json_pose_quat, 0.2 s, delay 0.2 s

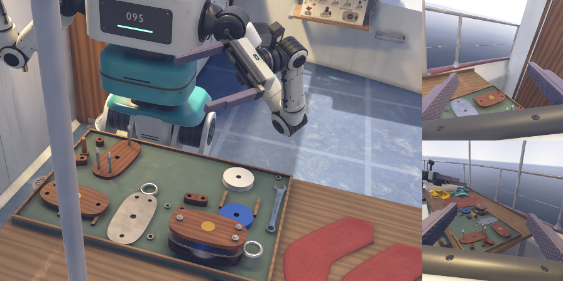R 252 -279 332, 60 80 -7, 79 -60 -7, 128. L 410 243 285, 72 -69 -9, -63 -70 35, 128. Base. Camera 1278 471 770, -80 -17 -58, -26 96 8
{"right": {"position": [0.252, -0.279, 0.332], "rotation": [0.327, -0.666, -0.302, -0.599], "gripper": 0.128}, "left": {"position": [0.410, 0.243, 0.285], "rotation": [0.359, 0.724, -0.149, 0.569], "gripper": 0.128}, "base": [0.000, 0.000, 0.000]}

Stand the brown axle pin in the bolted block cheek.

{"left": {"position": [0.410, 0.186, 0.268], "rotation": [0.362, 0.760, -0.187, 0.507], "gripper": 0.065}}
